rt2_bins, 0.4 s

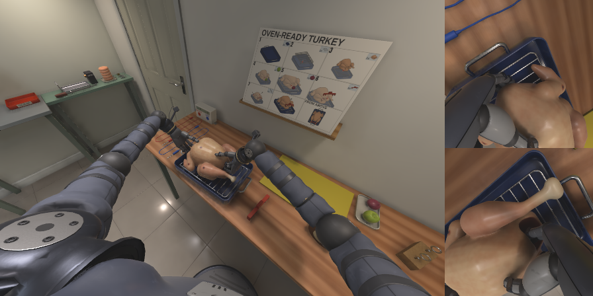R 543 197 999, 8 94 -32, 11 -33 -94, 47, tips 16 16 124, 22 78 125, 8 78 126, -10 43 56, -22 42 51. L 600 353 986, -4 -96 -27, -25 -25 94, 96, tips 16 -3 125, 21 -119 116, 3 -123 115, -12 -120 112, -28 -112 96. Base. Camera 128 30 1534, 65 25 -72, 35 -94 0

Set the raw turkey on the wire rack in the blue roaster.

0 128 128 128 128 128 128 170 126 120 131 128 131 129 128 132 130 128 128 128 128 128 128 128 128 128 128 128 128 0 127 144 124 129 120 125 128 124 127 128 126 128 128 128 128 128 128 128
